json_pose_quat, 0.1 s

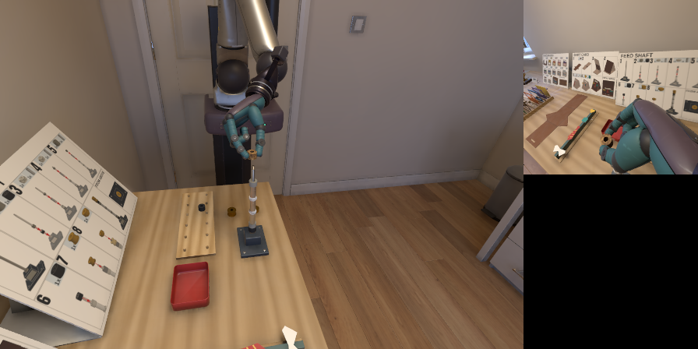R 538 -7 267, 72 15 -68, 21 -98 0, 7, tips 15 30 124, 16 59 126, 7 44 66, -10 40 58, -21 40 53. Camera 1030 -80 533, -82 17 -54, 18 98 3
{"arm": {"position": [0.538, -0.007, 0.267], "rotation": [0.039, -0.912, -0.097, -0.397], "gripper": 0.007, "thumb": [0.015, 0.030, 0.124], "index": [0.016, 0.059, 0.126], "middle": [0.007, 0.044, 0.066], "ring": [-0.010, 0.040, 0.058], "little": [-0.021, 0.040, 0.053]}}

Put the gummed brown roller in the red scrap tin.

{"arm": {"position": [0.563, -0.039, 0.261], "rotation": [0.039, -0.924, -0.130, -0.357], "gripper": 0.000, "thumb": [0.016, 0.040, 0.121], "index": [0.018, 0.049, 0.122], "middle": [0.007, 0.044, 0.064], "little": [-0.021, 0.040, 0.052]}}
